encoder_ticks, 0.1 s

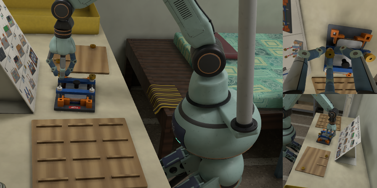R joints 15 19 98 3 52 -165, 462 -124 69, 0 0 -100, -85 52 -1, 24, tips 0 -20 147, 18 11 146, -17 10 147. Torso joints 152. Base. Camera 607 1414 837, -25 -85 -47, -97 23 11
2216,2260,3168,2087,2636,168,24,0,-20,147,18,11,146,-17,10,147,152,0,0,2048

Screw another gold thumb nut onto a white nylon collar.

2216,2261,3168,2086,2637,339,7,0,-20,146,14,9,146,-12,8,147,152,0,0,2048
